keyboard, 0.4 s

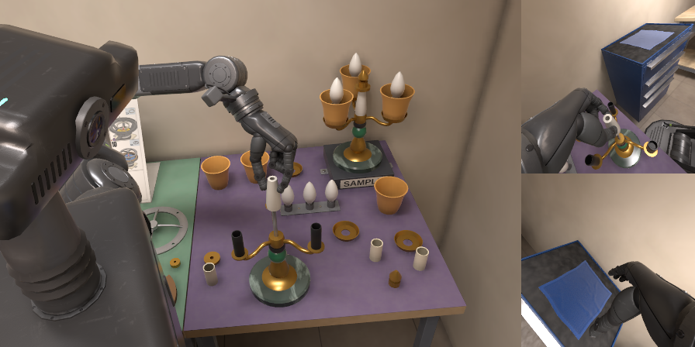R 307 300 -105, 0 100 0, 93 0 37, 96, tips 15 -12 123, 21 106 124, 4 106 125, -13 107 122, -28 104 102. L -20 522 617, -12 93 -35, -95 0 31, 8, tips 15 -31 124, 16 -63 125, 7 -45 63, -11 -43 56, -22 -42 51. Base. Camera 811, -5 62 78, 100 8 0

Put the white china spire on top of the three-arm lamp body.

L> a1 f22 x8
